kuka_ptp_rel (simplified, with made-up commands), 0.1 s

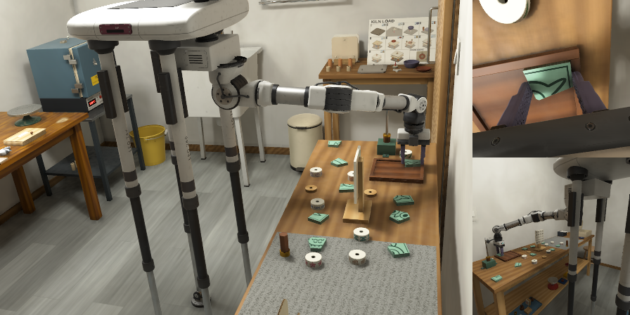R joints -5 87 -108 59 -83 74 -38, 781 354 32, 0 -1 -100, 98 20 0, 56. Torso joints 664. Base. Camera 1110 -1451 877, -47 78 -40, 87 48 -10

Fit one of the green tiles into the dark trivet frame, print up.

PTP_REL {A1 0.10, A2 -0.10, A3 -0.05, A4 0.05, A5 -0.03, A6 -0.08, A7 -0.04}
GRIP(71.0)
